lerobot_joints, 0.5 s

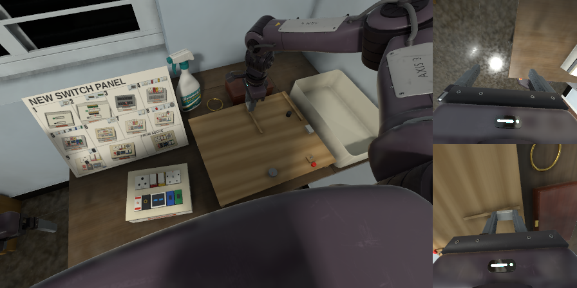R joints 93 41 -120 71 -63 11 39, 561 -321 99, 0 0 -100, 99 -13 0, 33. L joints 94 92 -113 116 -73 -8 112, 332 421 127, 0 0 -100, 0 -100 0, 110. Torso joints 743. Base. Head -20 60. Camera 118 -22 697, 47 -17 -87, -34 -94 0
{"right_j1.pos": 92.6, "right_j2.pos": 40.7, "right_j3.pos": -120.0, "right_j4.pos": 70.7, "right_j5.pos": -63.3, "right_j6.pos": 10.7, "right_j7.pos": 39.2, "right_grip.pos": 30, "left_j1.pos": 94.2, "left_j2.pos": 92.4, "left_j3.pos": -113.0, "left_j4.pos": 115.6, "left_j5.pos": -72.9, "left_j6.pos": -8.1, "left_j7.pos": 112.0, "left_grip.pos": 100, "t1.pos": 743.1, "forward.pos": 0.0, "left.pos": 0.0, "turn_left.pos": 0.0, "pan.pos": -20.0, "tilt.pos": 60.1}

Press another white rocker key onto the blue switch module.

{"right_j1.pos": 91.7, "right_j2.pos": 39.3, "right_j3.pos": -115.1, "right_j4.pos": 93.9, "right_j5.pos": -65.9, "right_j6.pos": -0.7, "right_j7.pos": 62.5, "right_grip.pos": 0, "left_j1.pos": 94.2, "left_j2.pos": 92.3, "left_j3.pos": -113.0, "left_j4.pos": 115.5, "left_j5.pos": -72.9, "left_j6.pos": -8.1, "left_j7.pos": 112.0, "left_grip.pos": 100, "t1.pos": 743.2, "forward.pos": 0.0, "left.pos": 0.0, "turn_left.pos": 0.0, "pan.pos": -19.9, "tilt.pos": 60.1}
